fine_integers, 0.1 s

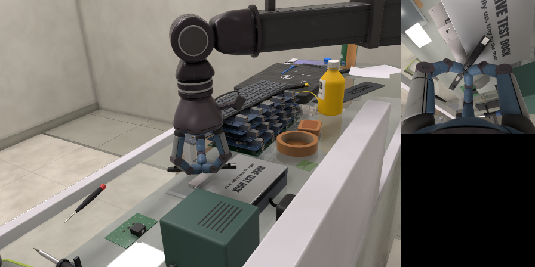R 558 -573 61, 0 0 -100, 82 57 0, 8, tips 0 -18 133, 7 5 133, -7 5 133. Camera 1038 -217 400, -74 -54 -40, -56 82 -7
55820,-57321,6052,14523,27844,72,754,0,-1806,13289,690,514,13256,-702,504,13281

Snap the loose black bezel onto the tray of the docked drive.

50509,-53667,6042,19173,24937,74,0,0,-1318,13041,384,259,12981,-357,198,12994
